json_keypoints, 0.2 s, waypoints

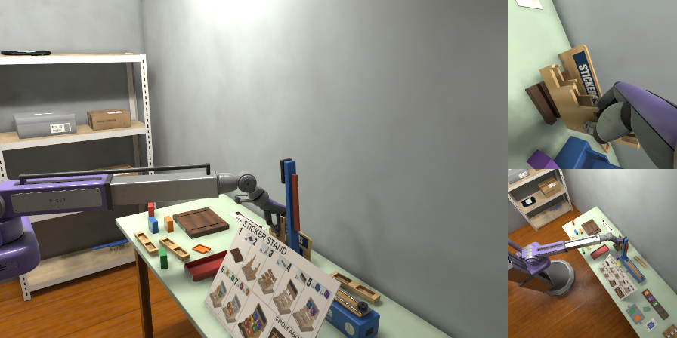R 886 -392 129, -7 -50 -86, 99 8 -12, 1, tips 16 41 122, 21 58 122, 4 54 123, -12 50 119, -28 53 107. Base. Camera 66 -1378 797, 55 77 -31, 82 -58 1
{"arm": {"points": [893.6, -332.3, 232.4, 875.6, -393.1, 130.0, 896.0, -391.4, 127.4], "thumb": [16.1, 40.7, 122.1], "index": [21.2, 58.4, 121.8], "middle": [4.2, 54.2, 122.9], "ring": [-12.2, 50.4, 118.7], "little": [-28.0, 53.4, 106.9]}, "base": [0.0, 0.0, 0.000]}

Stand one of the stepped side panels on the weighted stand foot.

{"arm": {"points": [882.7, -298.5, 254.6, 867.9, -361.3, 152.9, 887.4, -358.1, 150.1], "thumb": [17.2, 60.4, 113.3], "index": [20.6, 48.9, 118.8], "middle": [4.6, 46.9, 119.4], "ring": [-11.7, 48.7, 118.6], "little": [-27.9, 53.2, 107.4]}}
